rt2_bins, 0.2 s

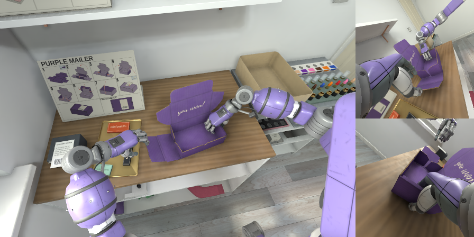R 580 -79 817, 1 0 -100, 5 100 0, 19, tips 15 29 124, 21 61 124, 4 64 125, -13 65 122. L 572 282 944, 11 -37 -92, -29 88 -38, 40, tips 15 -19 124, 21 -75 125, 4 -74 125, -12 -75 122. Base. Camera 253 271 1548, 52 -24 -82, -41 -91 0

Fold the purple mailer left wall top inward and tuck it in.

0 128 128 128 128 128 128 187 128 128 128 128 129 128 128 128 128 128 128 128 134 148 101 128 127 116 148 128 128 128 128 128 128 128 128 128 128 128 128 128 128 128
